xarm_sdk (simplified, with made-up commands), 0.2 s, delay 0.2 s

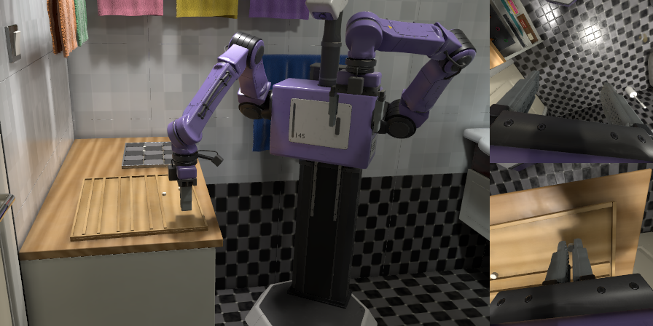R 551 -252 47, 1 0 -100, 81 59 1, 11. L 486 173 317, 0 0 -100, 0 100 0, 94. Base. Camera 1621 366 597, -87 -36 -33, -39 92 3
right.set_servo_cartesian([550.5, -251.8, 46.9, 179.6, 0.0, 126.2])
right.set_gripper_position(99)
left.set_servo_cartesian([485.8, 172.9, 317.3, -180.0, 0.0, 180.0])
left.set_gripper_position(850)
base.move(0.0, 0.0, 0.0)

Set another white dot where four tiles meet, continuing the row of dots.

right.set_servo_cartesian([467.0, -337.6, 52.0, 179.7, -0.1, 126.3])
right.set_gripper_position(61)
left.set_servo_cartesian([485.6, 172.4, 317.5, -180.0, 0.1, 180.0])
base.move(-0.1, 0.0, 0.0)
